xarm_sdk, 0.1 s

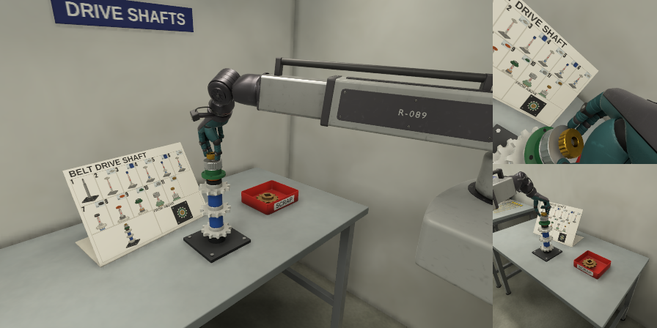R 669 313 304, 0 -13 -99, 100 1 0, 39, tips 14 21 122, 23 75 123, 7 75 123, -9 30 75, -18 31 67. Base. Camera -82 680 560, 79 -51 -33, -55 -84 -1
arm.set_servo_cartesian([669.0, 313.3, 303.9, 180.0, 7.6, 90.6])
arm.set_gripper_position(360)
arm.move_thumb(14.4, 20.6, 121.7)
arm.move_index(23.3, 75.1, 123.2)
arm.move_middle(6.8, 75.0, 123.1)
arm.move_ring(-8.8, 30.0, 75.4)
arm.move_little(-17.9, 31.3, 66.5)
base.move(0.0, 0.0, 0.0)

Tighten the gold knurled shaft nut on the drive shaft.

arm.set_servo_cartesian([669.1, 311.6, 304.3, 179.7, 7.0, 117.6])
arm.set_gripper_position(362)
arm.move_thumb(14.6, 21.1, 121.6)
arm.move_index(23.3, 75.0, 123.2)
arm.move_middle(6.8, 75.5, 123.1)
arm.move_ring(-8.4, 30.8, 77.2)
arm.move_little(-17.7, 31.8, 68.1)
base.move(0.1, 0.1, 0.0)
